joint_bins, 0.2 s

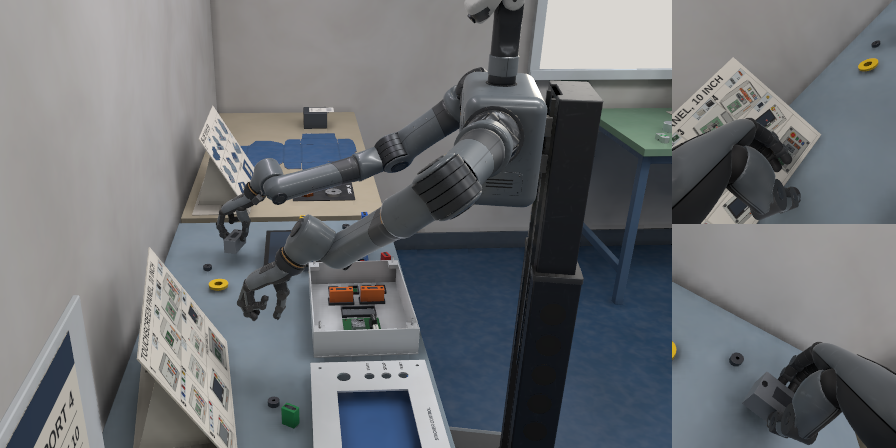R joints 43 18 -38 53 16 -51 44, 742 -171 75, 1 0 -100, 100 -9 1, 32, tips 17 22 123, 26 71 125, 6 70 125, -13 41 57. L joints 44 91 -83 119 24 -34 82, 523 331 142, -1 0 -100, -100 -1 1, 30, tips 17 -23 123, 26 -70 125, 6 -70 125, -13 -40 67. Torso joints 760. Base. Camera 183 1589 928, 14 -90 -41, -99 -15 1

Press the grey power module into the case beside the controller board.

125 141 129 163 138 104 125 44 128 129 128 128 128 128 128 128 128 128 129 127 128 128 128 128 128 128 128 80 128 128 128 128 128 128 128 128 128 128 128 128 128 128 128 128
